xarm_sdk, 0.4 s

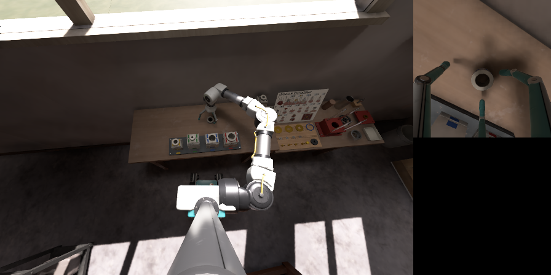R 608 -27 51, 0 0 -100, 10 -99 0, 122, tips 0 -94 199, 47 27 200, -46 27 200. Base. Camera 47 -5 1063, 36 1 -93, 1 -100 0
arm.set_servo_cartesian([608.0, -27.3, 51.3, 180.0, 0.0, 5.9])
arm.set_gripper_position(592)
arm.move_thumb(0.0, -94.3, 199.5)
arm.move_index(46.8, 27.3, 199.8)
arm.move_middle(-46.2, 26.7, 199.7)
base.move(0.0, 0.0, 0.0)

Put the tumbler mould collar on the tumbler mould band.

arm.set_servo_cartesian([607.9, -27.5, 51.6, 180.0, 0.0, 5.9])
arm.set_gripper_position(448)
arm.move_thumb(0.0, -67.0, 203.8)
arm.move_index(38.8, 22.3, 199.8)
arm.move_middle(-38.2, 22.7, 199.7)
base.move(0.0, -0.1, 0.0)
